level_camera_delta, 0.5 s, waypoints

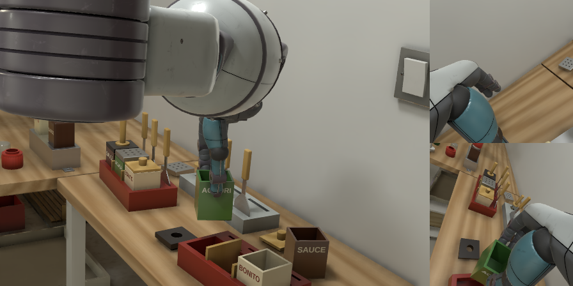R 23 364 1022, 0 100 0, -15 0 99, 54, tips 23 21 154, 30 96 155, 5 95 156. L -354 252 1608, 0 100 0, -90 0 -44, 119, tips 21 14 152, 30 -130 154, 6 -130 154. Base. Camera 516, 2 29 96, 100 -7 0

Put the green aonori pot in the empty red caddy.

R522483448500570500486t500507499i500497500m500496499 L500500500500500500500 B500500500
